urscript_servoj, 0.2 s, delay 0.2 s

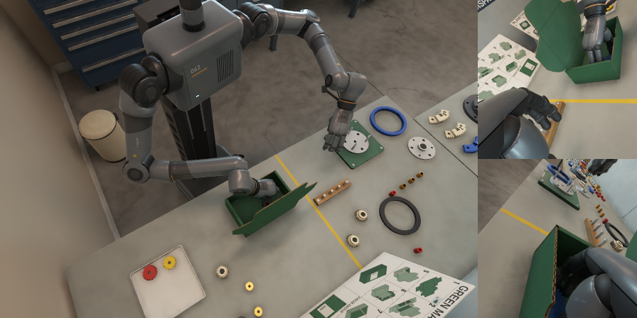R joints 10 33 -41 115 38 -61 -12, 459 -47 879, 1 0 -100, 49 87 0, 51, tips 16 12 124, 27 81 125, 6 77 124, -13 42 56. L joints 6 69 -13 122 82 -60 -23, 495 262 1014, 2 -1 -100, -56 83 -1, 75, tips 17 -1 124, 28 -93 125, 6 -93 124, -17 -93 121. Torso joints 762. Base. Camera 672 -392 1892, -34 33 -88, 67 74 2
servoj([0.1710, 0.5708, -0.7172, 2.0007, 0.6637, -1.0691, -0.2073]) # right
rq_move(121) # right
set_thumb([0.016, 0.012, 0.124]) # right
set_index([0.027, 0.081, 0.125]) # right
set_middle([0.006, 0.077, 0.124]) # right
set_ring([-0.013, 0.042, 0.056]) # right
servoj([0.0996, 1.2019, -0.2206, 2.1303, 1.4301, -1.0467, -0.3980]) # left
rq_move(55) # left
set_thumb([0.017, -0.001, 0.124]) # left
set_index([0.028, -0.093, 0.125]) # left
set_middle([0.006, -0.093, 0.124]) # left
set_ring([-0.017, -0.093, 0.121]) # left
set_torso([0.762])
set_base([0.000, 0.000, 0.0000])

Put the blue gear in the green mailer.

rq_move(79) # right
set_thumb([0.016, 0.004, 0.124]) # right
set_index([0.028, 0.089, 0.125]) # right
set_middle([0.006, 0.089, 0.124]) # right
set_ring([-0.013, 0.041, 0.061]) # right
set_base([0.000, 0.000, -0.0003])
